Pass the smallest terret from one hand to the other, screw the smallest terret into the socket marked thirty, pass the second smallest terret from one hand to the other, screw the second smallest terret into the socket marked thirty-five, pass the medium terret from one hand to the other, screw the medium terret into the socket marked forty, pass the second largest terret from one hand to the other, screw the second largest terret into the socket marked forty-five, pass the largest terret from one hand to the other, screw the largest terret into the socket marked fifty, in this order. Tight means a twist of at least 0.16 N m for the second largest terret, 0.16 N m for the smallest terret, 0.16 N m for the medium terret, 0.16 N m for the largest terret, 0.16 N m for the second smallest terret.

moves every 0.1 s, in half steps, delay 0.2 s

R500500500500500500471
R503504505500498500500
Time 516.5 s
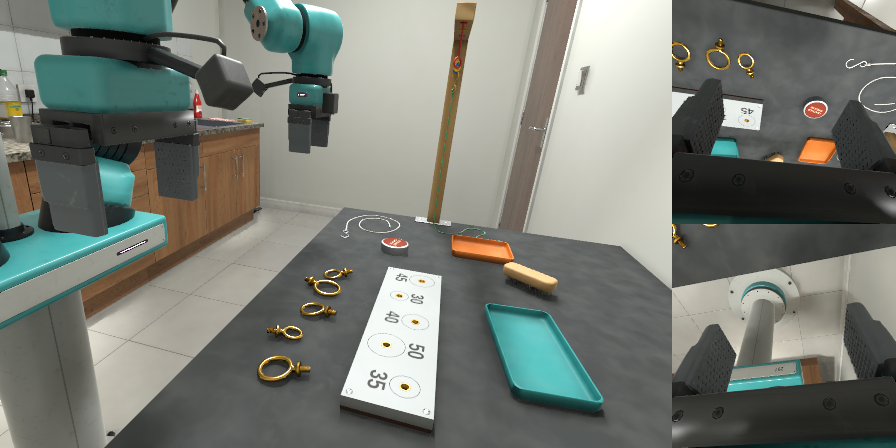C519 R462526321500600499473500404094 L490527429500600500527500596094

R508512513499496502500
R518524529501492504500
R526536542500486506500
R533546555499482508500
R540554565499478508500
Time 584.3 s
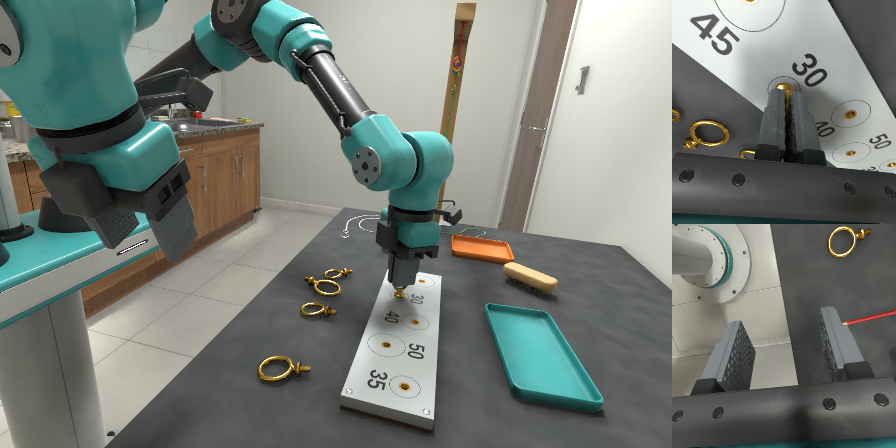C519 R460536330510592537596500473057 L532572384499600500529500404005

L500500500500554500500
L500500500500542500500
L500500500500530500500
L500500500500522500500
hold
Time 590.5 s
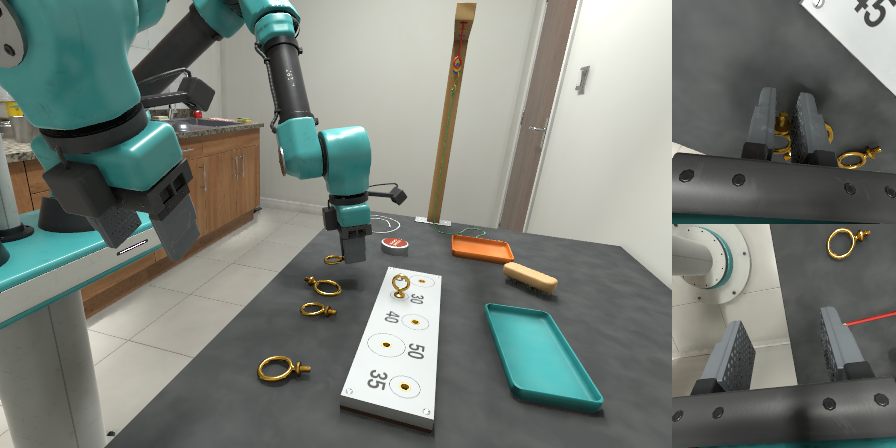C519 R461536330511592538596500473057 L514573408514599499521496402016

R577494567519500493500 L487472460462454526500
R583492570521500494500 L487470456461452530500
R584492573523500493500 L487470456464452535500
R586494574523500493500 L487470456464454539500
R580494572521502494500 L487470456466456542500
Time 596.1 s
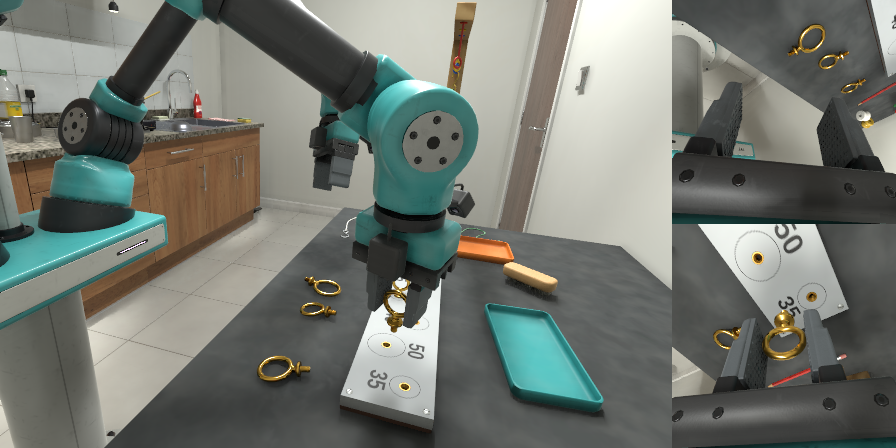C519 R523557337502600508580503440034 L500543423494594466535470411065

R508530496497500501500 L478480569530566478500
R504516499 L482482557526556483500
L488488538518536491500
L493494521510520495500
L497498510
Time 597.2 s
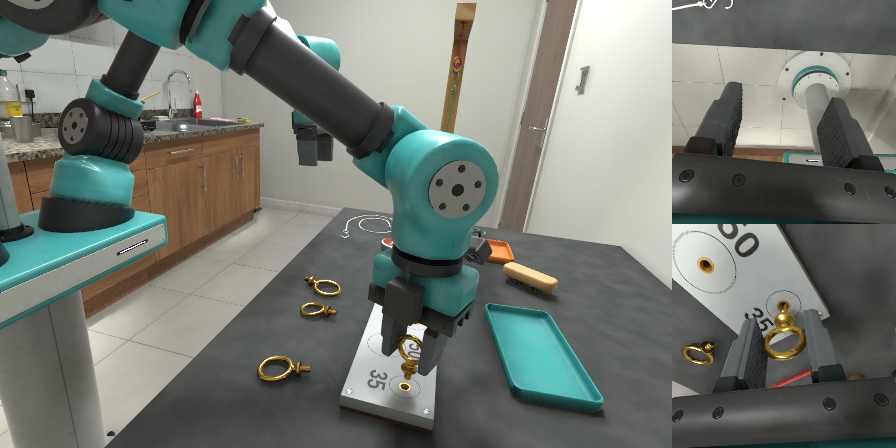C519 R527567333500600501578500437034 L493536445506600497461500408065

R499512502
R503512505
R505508504
R504504501
R501504503
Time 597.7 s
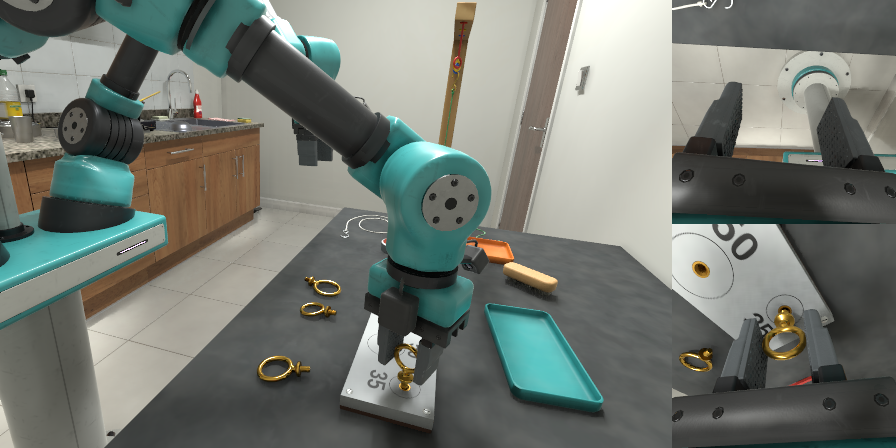C519 R526570333501600501577500436034 L493536445506600497461500408065

R503504503
R505504504
R503504503
R500506500
R498506499 L500500500
R500508500
R501508503
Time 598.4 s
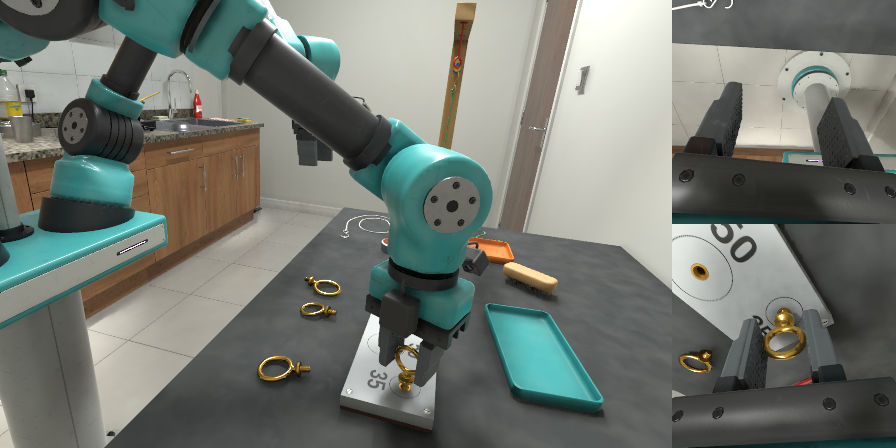C519 R526570333501600501577500436034 L493536445506600497461500408065

hold
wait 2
R500506500500522500500
R500504500500550500500
R500504500500574500500
R500504500500590500500
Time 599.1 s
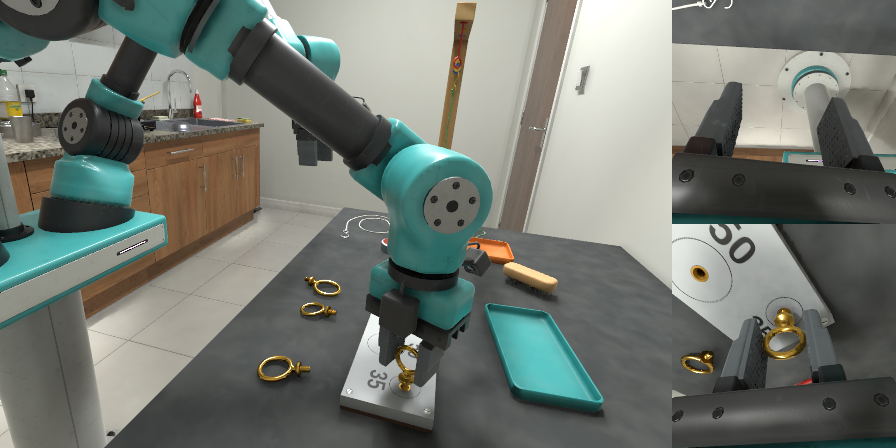C519 R527570333501600501573500431034 L493536445506600497461500408065

R500504500500596500500
R500504500500598500500
R500504500499600502500
R500504500499600502500
R500504500500600500500
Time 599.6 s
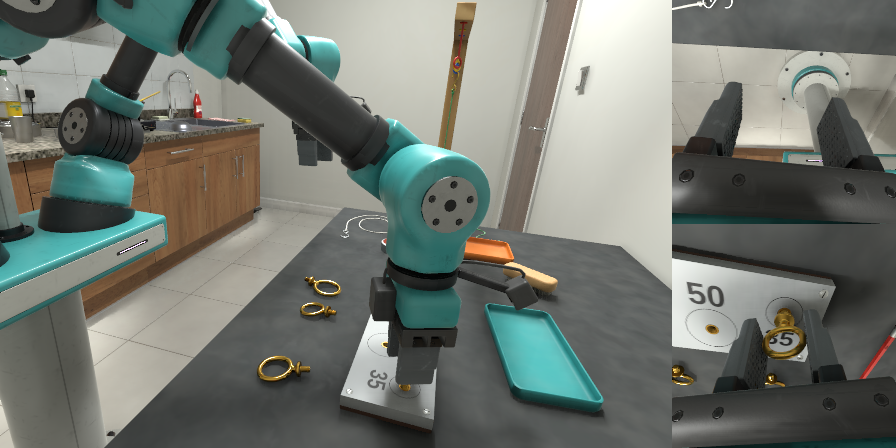C519 R527570333502600500499500400034 L493536445506600497461500408065

R500504500500598500500
R500504500499598502500
R500504500499598502500
R500504500499598502500
R498504499499600502500
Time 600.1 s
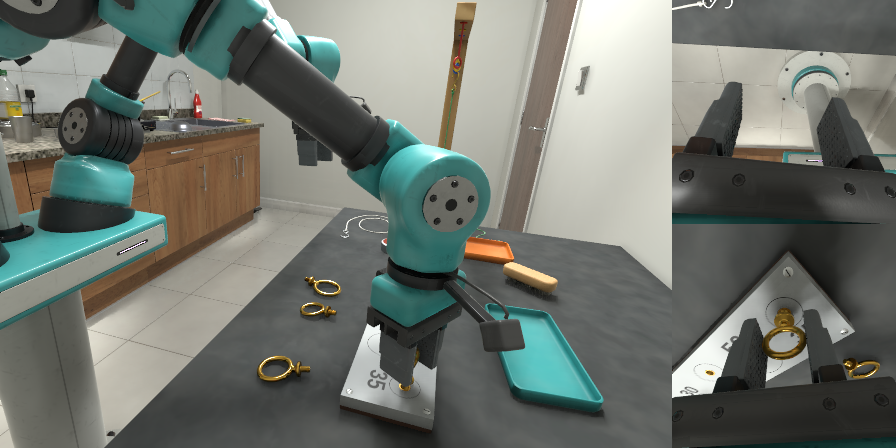C519 R527570333501600499419500442034 L493536445506600497461500408065

R498504499499600502500
R500504500499598502500
R500500500499598502500
R500496500501598503500
R500496500501580503500
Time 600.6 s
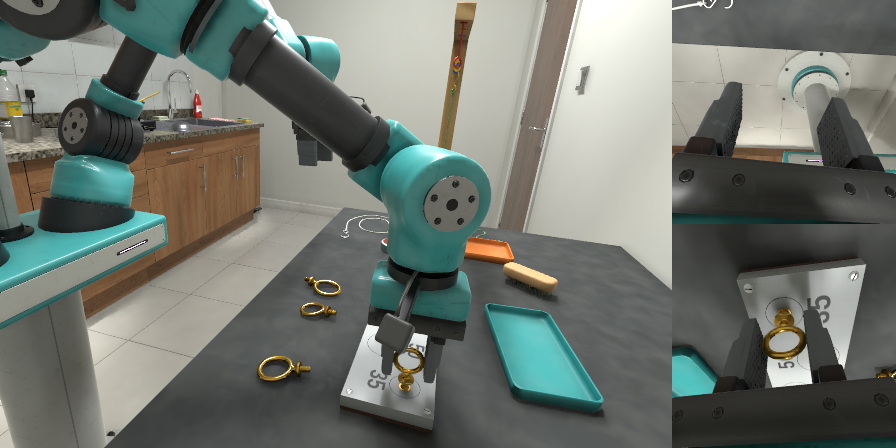C519 R526570333501600499405501530034 L493536445506600497461500408065

R500496500501560503500
R500496500500532500500
R500496500500510500500
hold
hold
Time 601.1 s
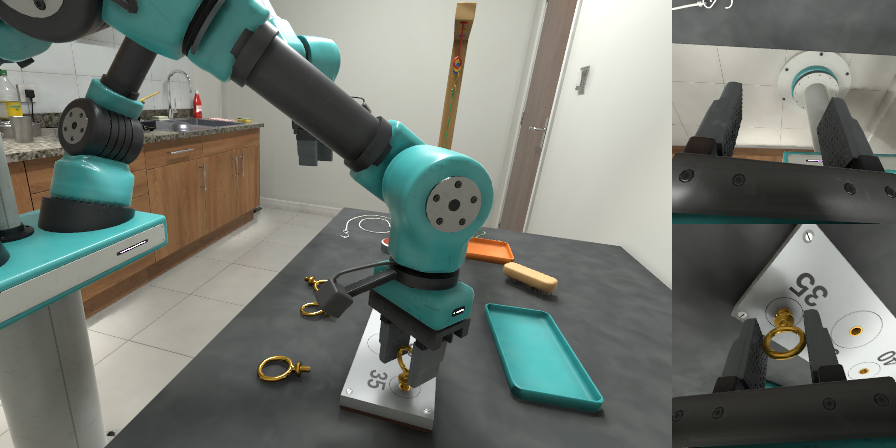C519 R526570333500600499442501581034 L493536445506600497461500408065

R500496500502500501511
hold
hold
hold
R500502500500488500500
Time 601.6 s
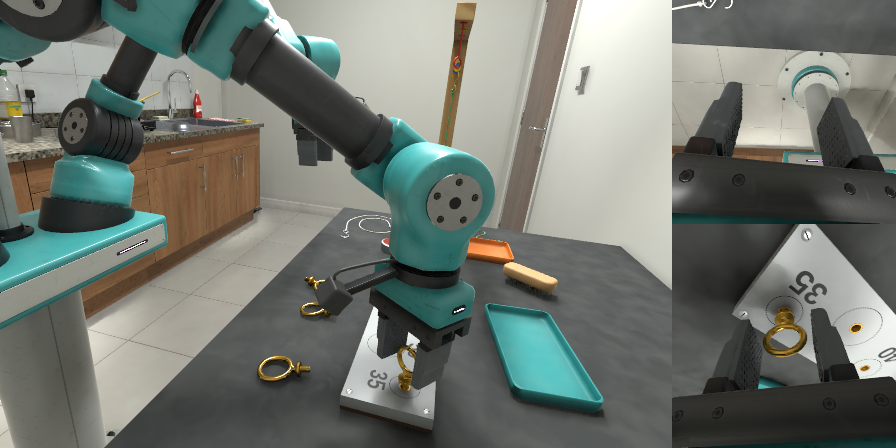C519 R526570333499600499443500582045 L493536445506600497461500408065

R500502500500464500500
R500502500500438500500
R500500500500418500500
R500498500502408501500
R500496500502402501500
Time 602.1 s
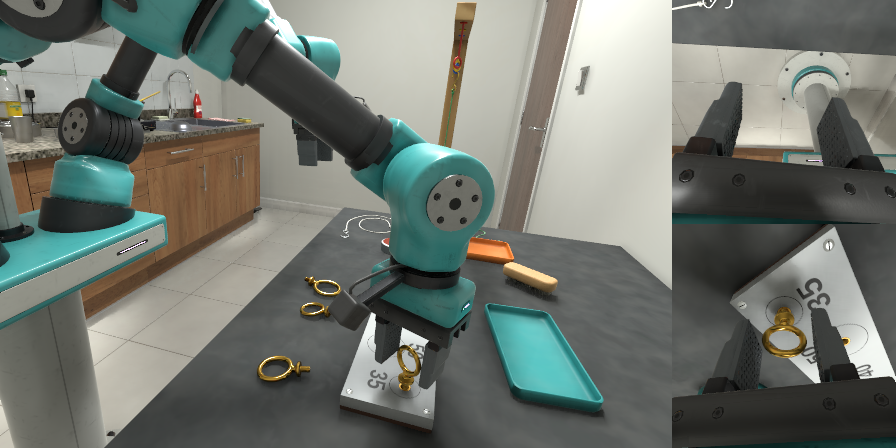C519 R526570333499600499418500558045 L493536445506600497461500408065

R500498500500402500500
R500496500500404500500
R500496500502404501500
R500496500502404501500
R500498500503404499500
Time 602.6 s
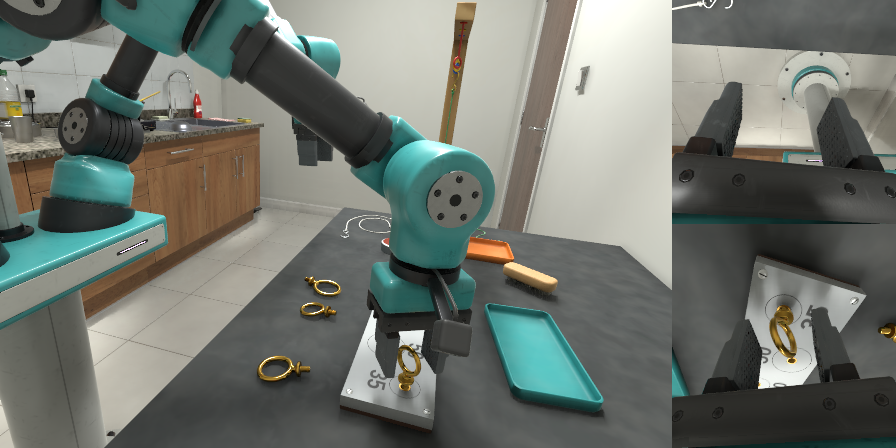C519 R526569333499600499404499470045 L493536445506600497461500408065

R500496500501404498500
R500496500500404500500
R500496500500404500500
R500498500500404500500
R500496500500402500500
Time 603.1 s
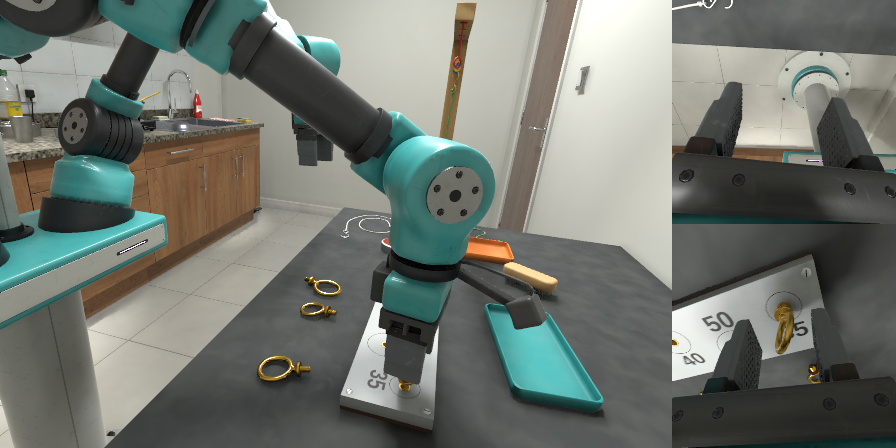C519 R526568333500600500466499406045 L493536445506600497461500408065

R500498500502402501500
R500500500502404501500
R500500500500404500500
R500500500501402498500
R500500500501404498500
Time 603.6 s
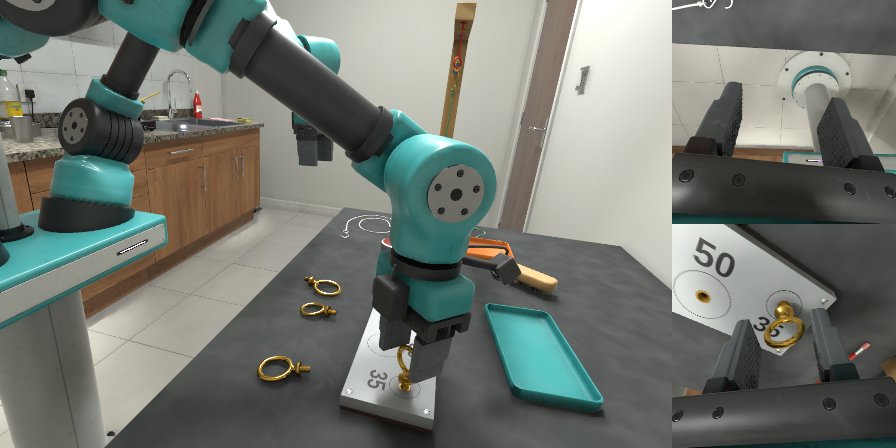C519 R526568333500600500554500416045 L493536445506600497461500408065

R500500500500404500500
R500500500500404500500
R500500500501402498500
R500500500501422498460
R500500500500456500460
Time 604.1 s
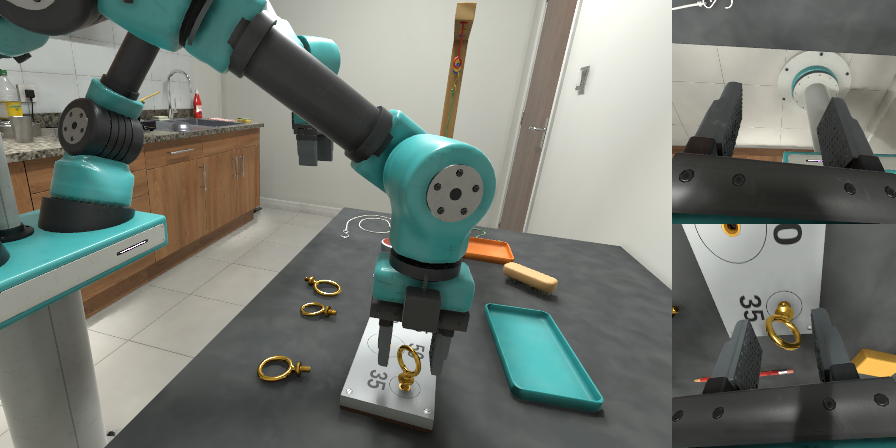C519 R526568333500600500600500493045 L493536445506600497461500408065

R500500500500482500460
R500500500500496500465
R500500500500500500500
hold
hold
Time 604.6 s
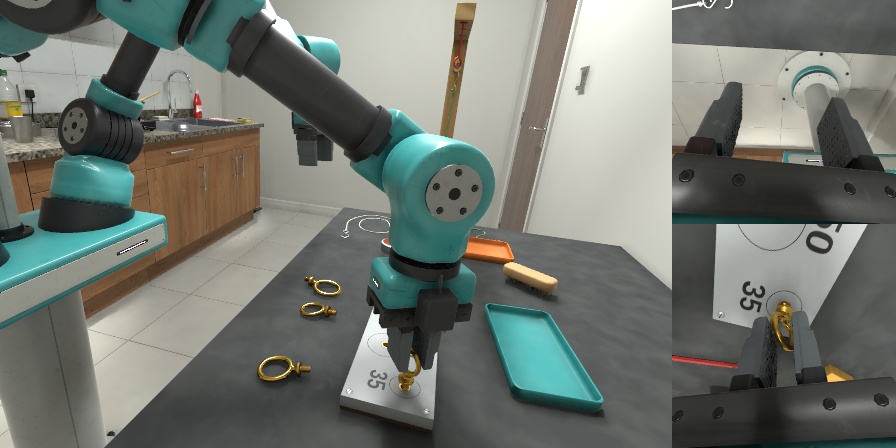C519 R526568333500600500597500523013 L493536445506600497461500408065

hold
hold
R500500500500544500500
R500500500500588500500
R500500500499602502500
R500500500499604502500
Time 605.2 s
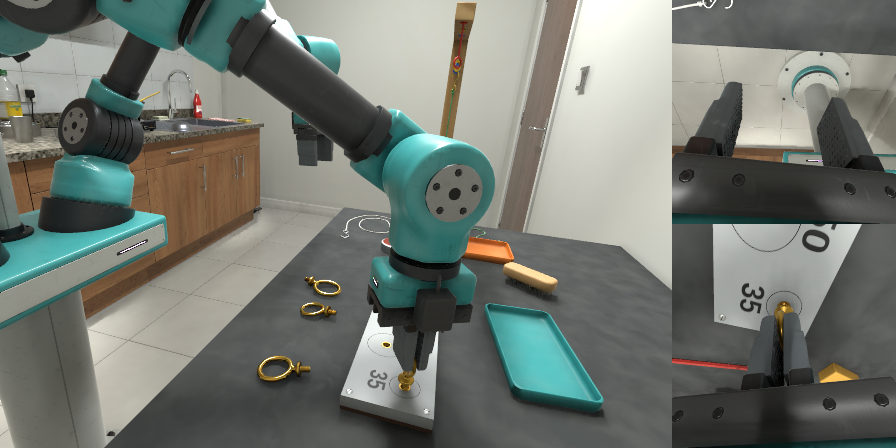C519 R526568333500600500600500510005 L493536445506600497461500408065

R500500500500602500500
R500500500500602500500
R500500500499604502500
R500500500499604502500
R500500500499604502500
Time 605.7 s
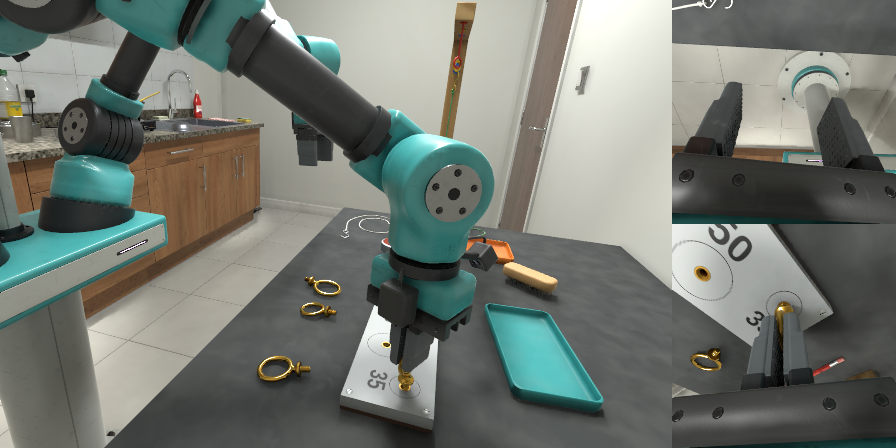C519 R526568333501600500564500423005 L493536445506600497461500408065

R500500500499602502500
R500500500501604503500
R500500500501604503500
R500500500501602503500
R500500500501602503500
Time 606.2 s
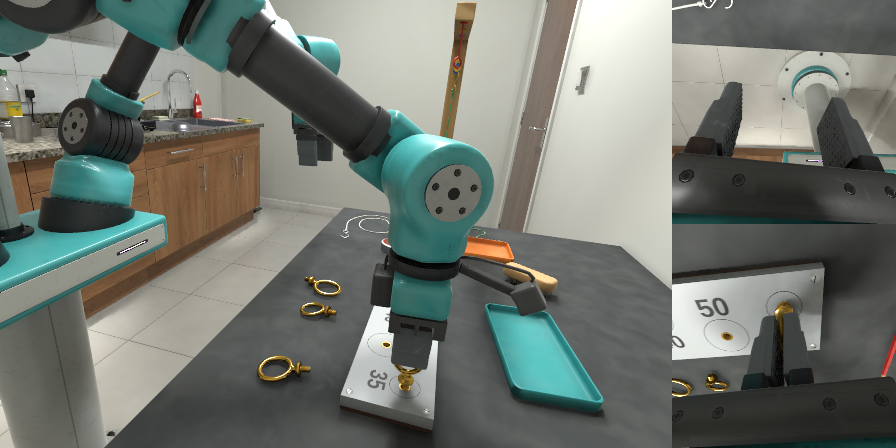C519 R526568333501600500471500404005 L493536445506600497461500408065

R500498500501604503500
R500498500502604501500
R500498500502604501500
R500498500502604501500
R500498500502604501500
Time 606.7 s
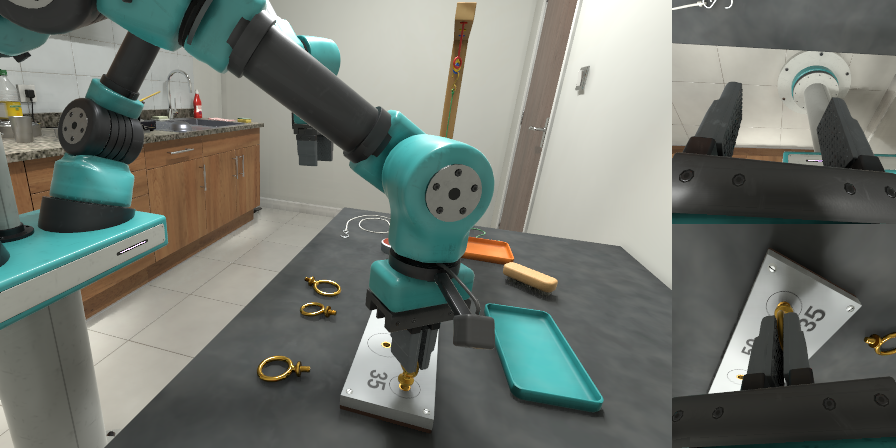C519 R526568333501600499404500471005 L493536445506600497461500408065

R500498500502604501500
R500498500502604501500
R500498500500604500500
R500498500500596500523
R500498500500568500500
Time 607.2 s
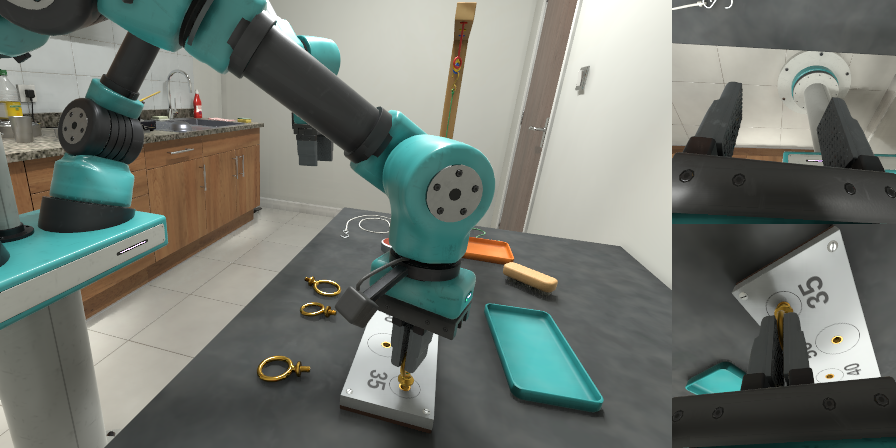C519 R526568333500600500424500565005 L493536445506600497461500408065

R500498500500530500500
hold
hold
hold
hold
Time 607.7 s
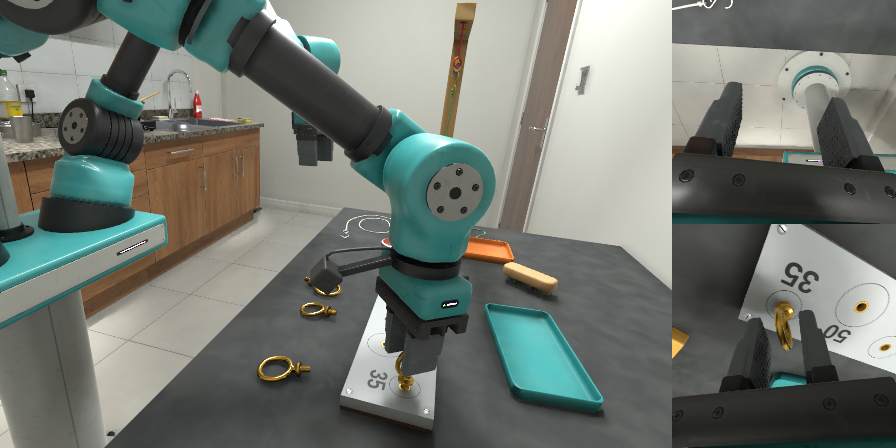C519 R526567333500600500465500594028 L493536445506600497461500408065

hold
R500500500500456500515
R500500500500412500500
R500500500500398500500
R500500500501398498500
R500500500501398498500
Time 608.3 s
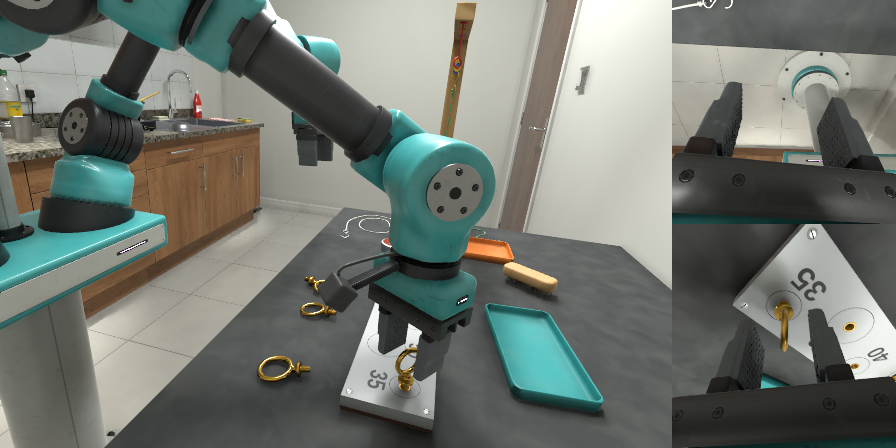C519 R526568333500600500429500570043 L493536445506600497461500408065

R500500500500396500500
R500500500500394500500
R500500500500396500500
R500500500500396500500
R500500500500396500500
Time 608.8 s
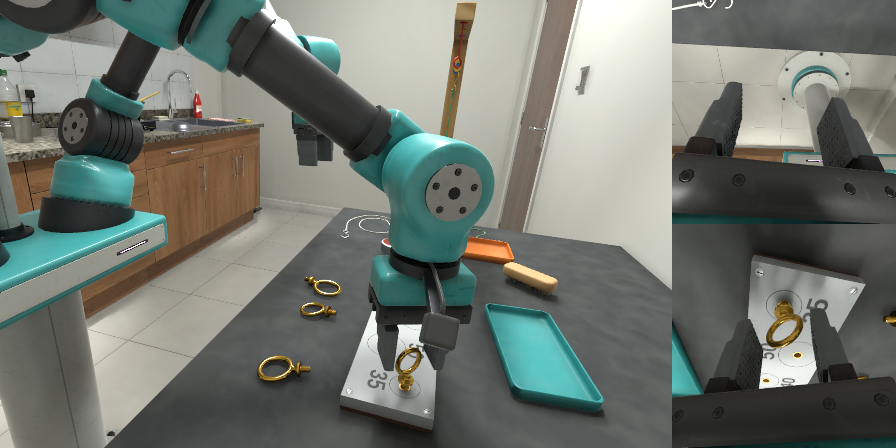C519 R526567333501600500402501479043 L493536445506600497461500408065

R500500500500396500500
R500500500500396500500
R500500500500394500500
R500500500500396500500
R500500500500398500500
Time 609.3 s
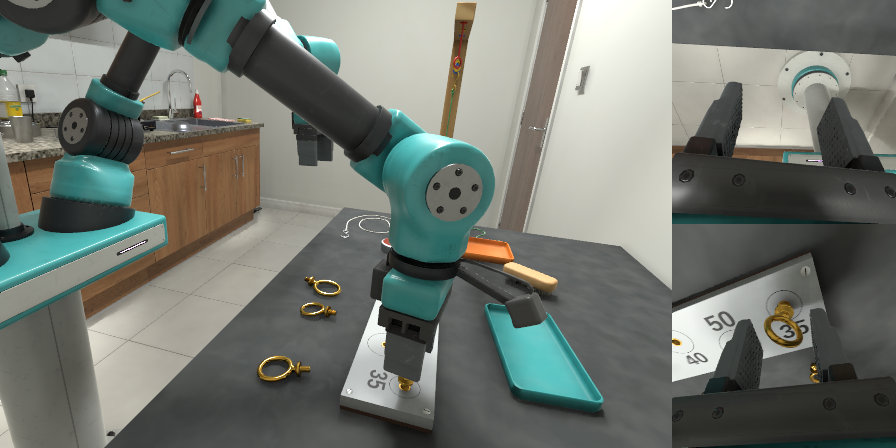C519 R526568333500600500465500406043 L493536445506600497461500408065

R500500500500396500500
R500500500500394500500
R500500500501394498500
R500500500501398498500
R500500500500396500500
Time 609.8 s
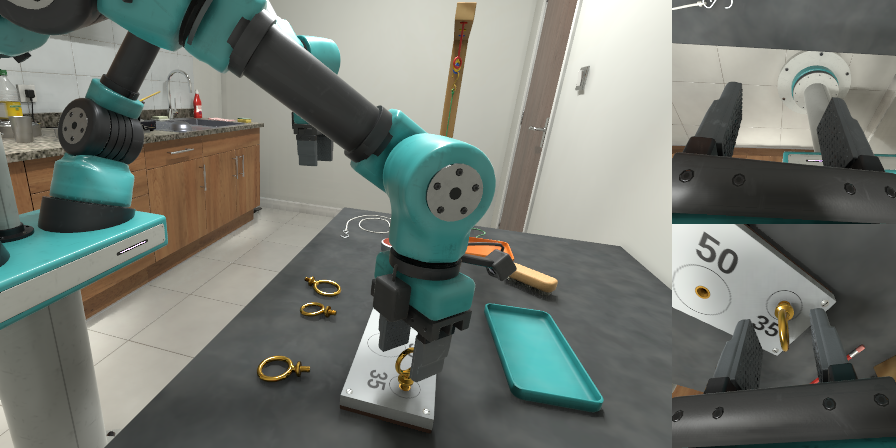C519 R526568333500600500560500420043 L493536445506600497461500408065

R500500500500394500500
R500500500500396500500
R500500500500396500500
R500500500500396500500
R500500500501396498500
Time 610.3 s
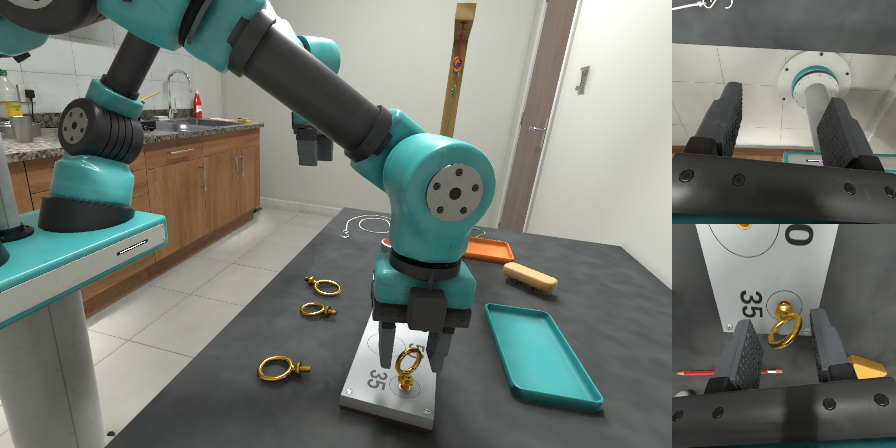C519 R526568333500600500600500507043 L493536445506600497461500408065

R500500500501398498500
R500500500500398500500
R500500500500396500500
R500500500501396498460
R501500498501420498460
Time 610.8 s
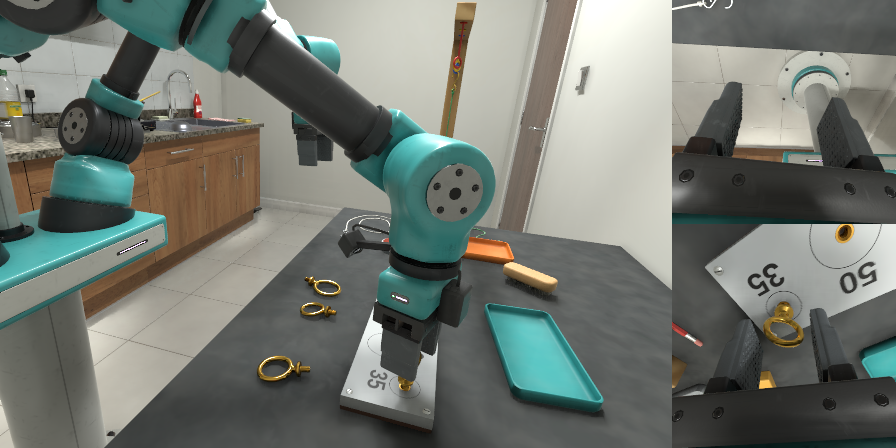C519 R526568333500600500549500587043 L493536445506600497461500408065

R500502500500458500463
R500502500
R500502500500498500500
hold
hold
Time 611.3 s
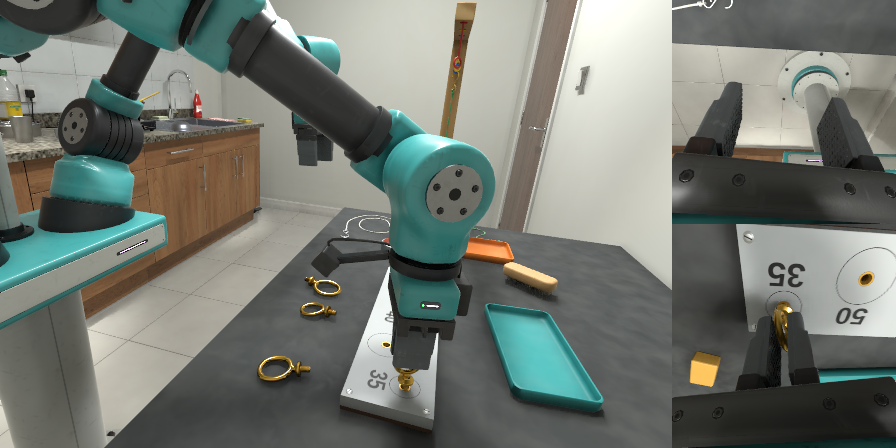C519 R526568333500600500503500600006 L493536445506600497461500408065

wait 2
R500500500500544500500
R500500500500588500500
R500500500500602500500
R500500500499606502500
R500500500499604502500
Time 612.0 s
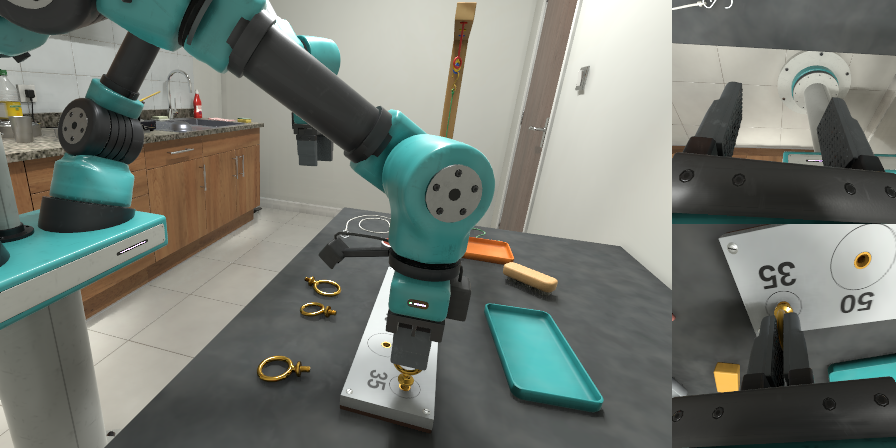C519 R526568333500600500534500594005 L493536445506600497461500408065

R500500500500604500500
R500500500500606500500
R500500500500604500500
R500500500500604500500
R500500500502604501500
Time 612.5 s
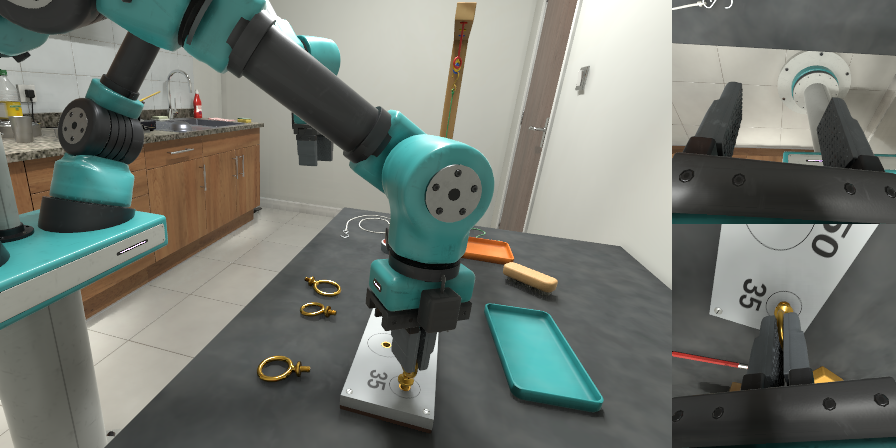C519 R526568333501600500598500521005 L493536445506600497461500408065

R500500500502604501500
R500500500502604501500
R500500500502606501500
R500500500500604500500
R500500500500604500500
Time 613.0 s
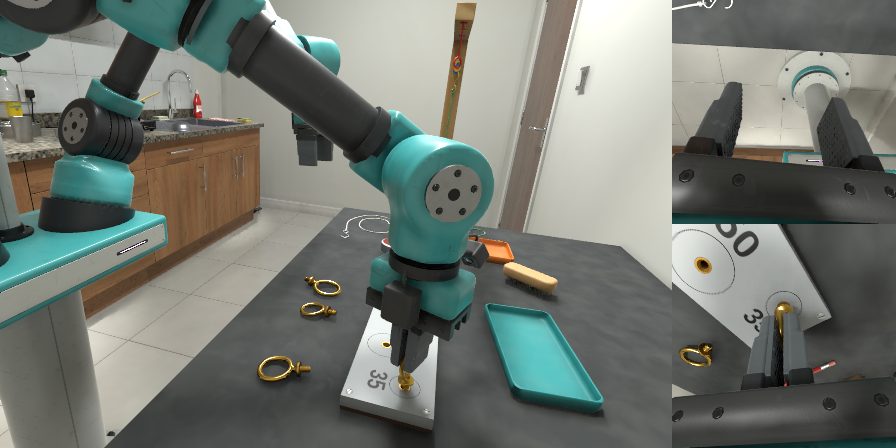C519 R526568333501600500571499430005 L493536445506600497461500408065

R500500500502606501500
R500500500502606501500
R500500500500604500500
R500500500499604502500
R500500500501604503500
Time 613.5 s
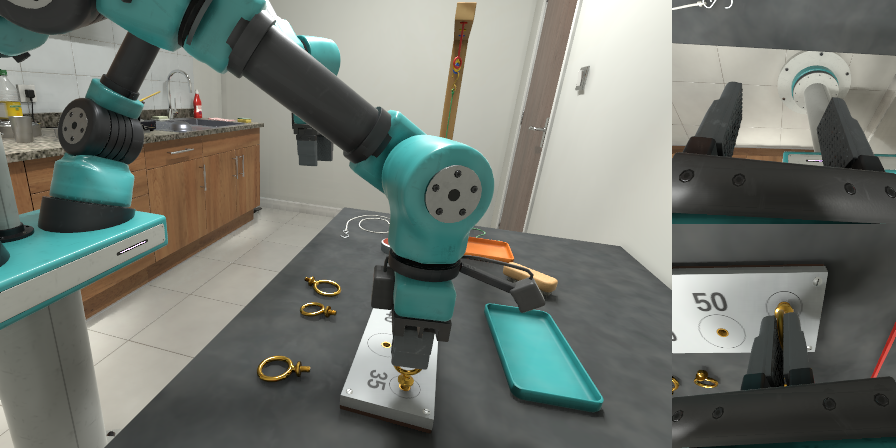C519 R526568333501600500480500402005 L493536445506600497461500408065

R500500500502604501500
R500500500502606501500
R500500500502604501500
R500500500502602501500
R500500500502604501500
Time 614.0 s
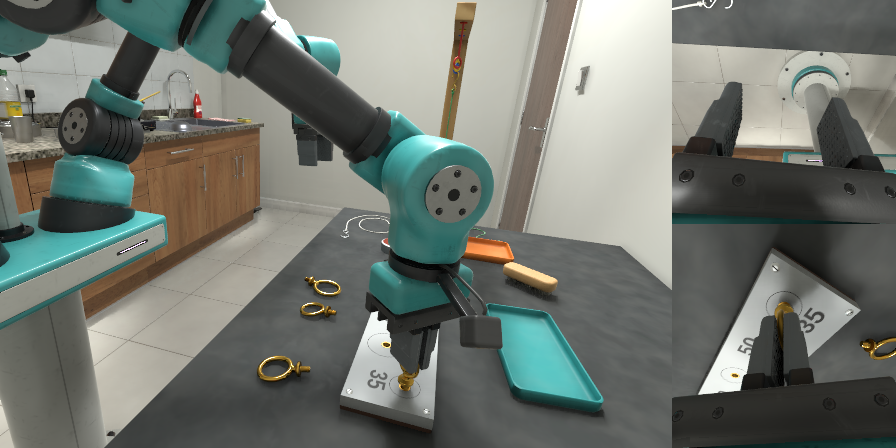C519 R526568333501600500406500465005 L493536445506600497461500408065

R500500500502606501500
R500498500502606501500
R500498500502606501500
R500498500500604500523
R500498500500578500500
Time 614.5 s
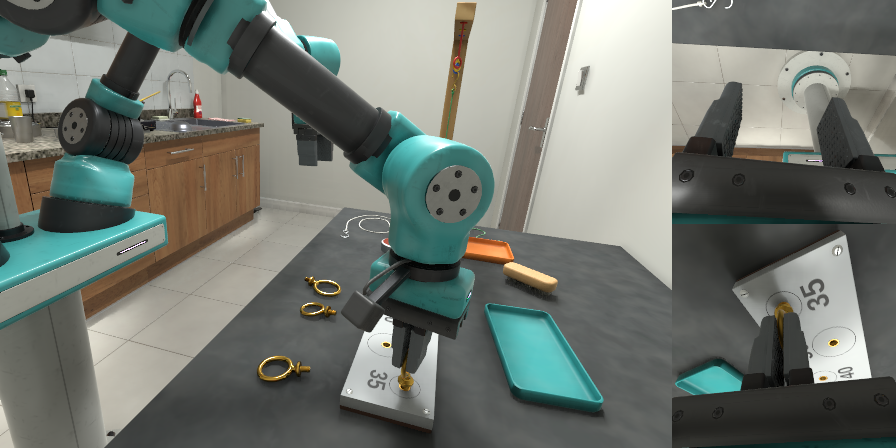C519 R526568333500600500419500559005 L493536445506600497461500408065

R500498500502540501500
R500500500502514501500
hold
hold
R500502500498456499515
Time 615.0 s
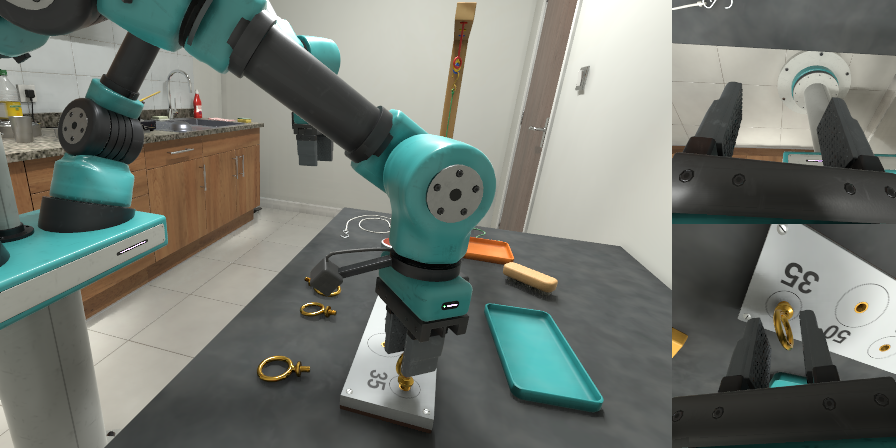C519 R526568333500600500465500594028 L493536445506600497461500408065

R500500500498412499500
R500500500500396500500
R500500500502394501500
R500500500500394500500
R500500500501398498500
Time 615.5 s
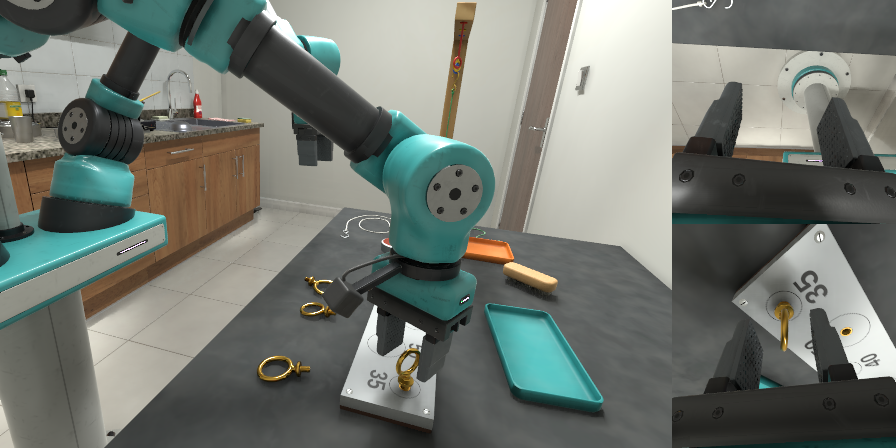C519 R526568333500600500423500563043 L493536445506600497461500408065

R500500500501396498500
R500500500500394500500
R500500500500396500500
R500500500500396500500
R500500500500396500500
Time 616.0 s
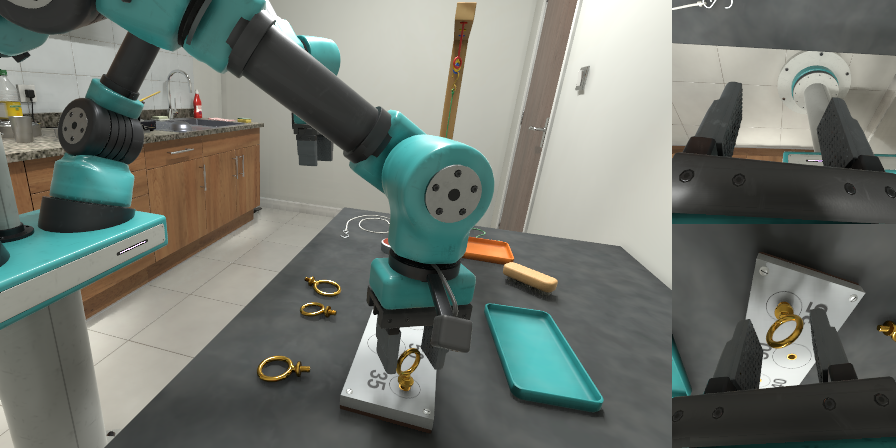C519 R526568333500600500405500469043 L493536445506600497461500408065

R500500500500396500500
R500500500500396500500
R500500500500398500500
R500500500500396500500
R500500500500396500500
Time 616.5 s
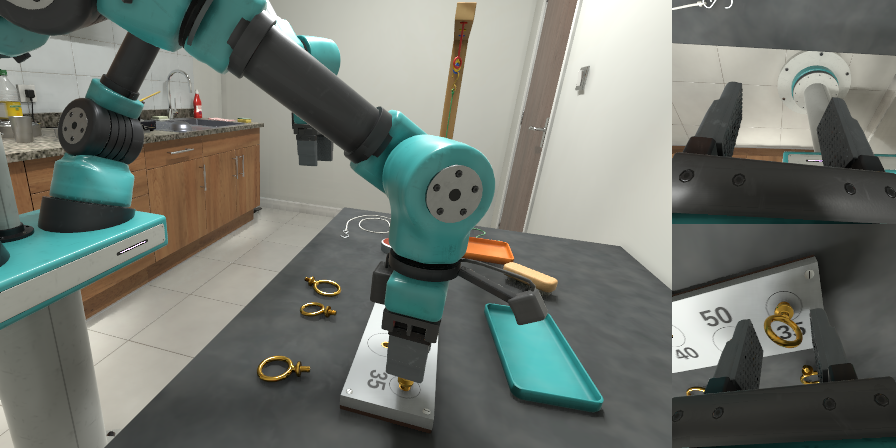C519 R526568333500600500474500403043 L493536445506600497461500408065

R500500500500394500500
R500500500501396498500
R500500500501396498500
R500500500500396500500
R500500500500394500500
